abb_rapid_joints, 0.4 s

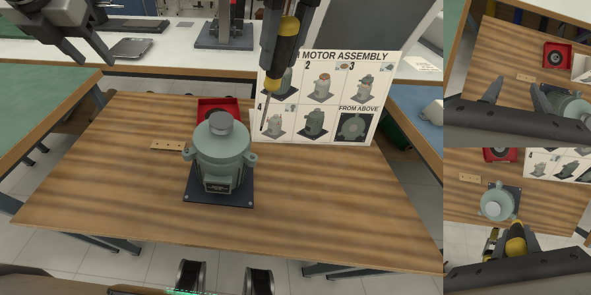R joints 133 20 -106 92 -50 90 45, 391 -46 371, 0 0 -100, 37 -93 0, 29. L joints 108 68 -86 109 -93 90 43, 468 320 319, 41 2 -91, 3 -100 0, 56. Torso joints 362. Base. Head 6 51. Camera 116 8 490, 63 7 -78, 11 -99 0
T_ROB_R: MoveAbsJ [133.3,19.6,-106.1,92.3,-49.7,89.8,44.6], vmax, fine, tool0;
T_ROB_R: g_MoveTo 29.0;
T_ROB_L: MoveAbsJ [108.1,68.0,-85.5,109.3,-93.0,90.4,42.6], vmax, fine, tool0;
T_ROB_L: g_MoveTo 56.4;
Set_torso [362.5];
Set_base [0.0,0.0,0.0];
Set_head [6.2,50.9];

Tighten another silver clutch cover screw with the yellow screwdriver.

T_ROB_R: MoveAbsJ [123.1,14.0,-98.0,77.0,-58.9,97.9,-14.7], vmax, fine, tool0;
T_ROB_R: g_MoveTo 0.5;
T_ROB_L: MoveAbsJ [107.9,68.1,-85.6,109.3,-93.1,90.3,42.6], vmax, fine, tool0;
Set_base [-0.1,0.0,0.0];
